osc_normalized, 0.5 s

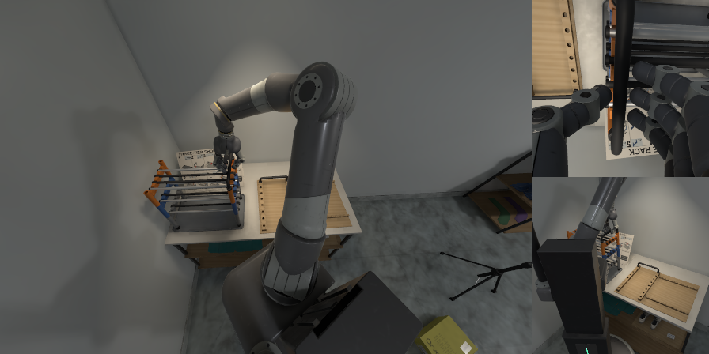R 579 -77 445, 4 8 -100, 53 85 9, 19, tips 0 -22 176, 30 21 178, 0 21 178, -30 20 178. Base. Head -35 50. Camera 3 113 1060, 52 -36 -77, -57 -82 0

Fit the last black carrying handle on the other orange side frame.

[0.012, -0.054, 0.319, 0.000, -0.003, -0.042, 0.72, 0.000, -0.006, 0.000, 0.000, 0.000, 0.000, 0.000, 0.000, 0.000, 0.000, 0.000, 0.000, 0.000, 0.000, 0.000, 0.000, 0.000]
